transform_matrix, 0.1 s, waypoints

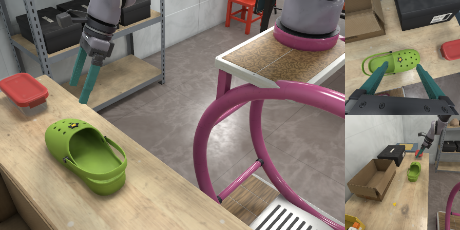R 465 524 191, 10 45 -89, 95 -31 -5, 80. Camera -170 848 648, 55 -56 -62, -71 -71 0
matrix: 0.297 0.950 0.095 0.465 0.839 -0.307 0.450 0.524 0.457 -0.053 -0.888 0.191; gripper: 0.080

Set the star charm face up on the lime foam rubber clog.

done
